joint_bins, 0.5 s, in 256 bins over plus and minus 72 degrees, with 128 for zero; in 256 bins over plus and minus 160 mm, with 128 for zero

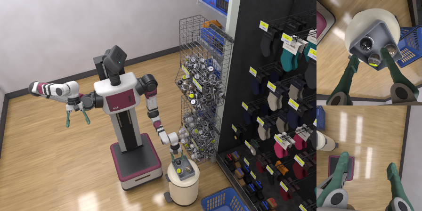R joints 45 127 133 -57 88 53, 253 -281 1047, 41 -16 -90, -15 -98 10, 100. L joints -5 -1 85 -3 -66 -26, 350 281 477, 24 4 -97, 41 90 14, 58. Torso joints 596. Camera 1276 -99 1990, -70 21 -69, 36 93 -9

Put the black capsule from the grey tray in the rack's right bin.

128 128 128 128 128 128 255 117 134 138 146 135 160 148 128
